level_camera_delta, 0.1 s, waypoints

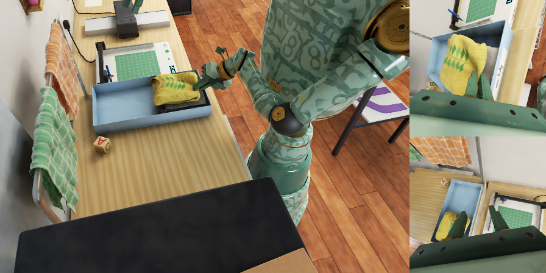R -245 492 982, -44 81 -38, -64 0 77, 50. L -21 735 858, -72 68 14, 69 70 18, 7. Base. Camera 795, 1 76 64, 100 -1 0

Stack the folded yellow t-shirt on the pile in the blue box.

R501499501501499500500 L502500496500500500509 B500500500
